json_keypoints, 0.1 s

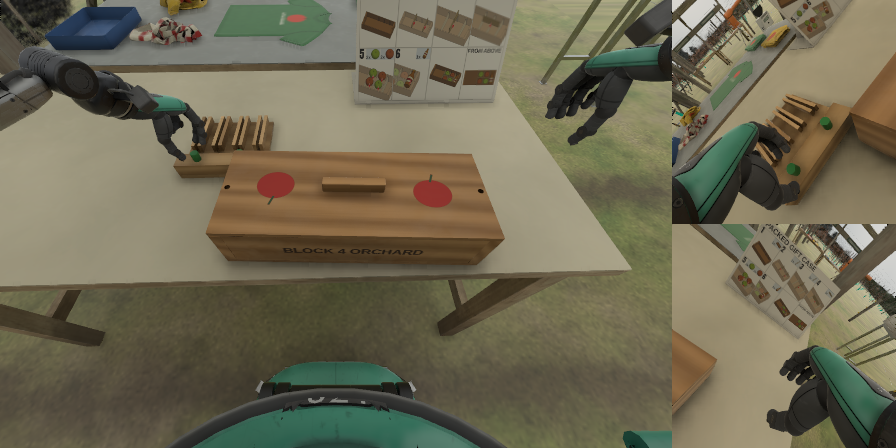R 512 -384 186, 1 0 -100, 100 0 1, 52, tips 15 13 124, 21 80 125, 4 80 125, -13 80 121, -28 82 110. L 582 315 80, -1 0 -100, -94 34 1, 42, tips 15 -18 124, 24 -75 125, 6 -75 125, -10 -40 66, -21 -39 60. Base. Head 0 49. Camera 135 0 451, 55 0 -83, 0 -100 0
{"right": {"points": [511.4, -383.3, 306.1, 476.3, -383.5, 185.9, 548.1, -383.8, 186.3], "thumb": [14.6, 13.2, 124.4], "index": [21.0, 79.9, 125.5], "middle": [3.8, 80.1, 125.3], "ring": [-12.9, 80.4, 121.4], "little": [-28.0, 82.4, 109.7]}, "left": {"points": [583.1, 315.2, 200.1, 552.9, 325.7, 80.4, 610.8, 304.5, 79.9], "thumb": [15.0, -18.4, 124.1], "index": [23.5, -75.3, 125.2], "middle": [6.1, -74.8, 125.0], "ring": [-9.7, -40.1, 66.3], "little": [-21.5, -39.1, 60.0]}, "base": [0.0, 0.0, 0.000], "head": [-0.001, 0.849]}

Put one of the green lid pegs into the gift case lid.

{"right": {"points": [516.5, -409.8, 305.5, 481.4, -410.2, 185.2, 553.5, -410.6, 185.8], "thumb": [14.7, 12.9, 124.4], "index": [21.0, 80.0, 125.5], "middle": [3.9, 80.0, 125.3], "ring": [-12.9, 80.6, 121.4], "little": [-27.9, 82.5, 109.7]}, "left": {"points": [583.1, 315.3, 198.8, 552.9, 325.7, 79.1, 611.0, 304.4, 78.6], "thumb": [15.0, -17.7, 124.2], "index": [23.6, -75.3, 125.2], "middle": [6.1, -75.0, 125.1], "ring": [-9.7, -39.5, 66.2], "little": [-21.1, -38.9, 59.8]}}
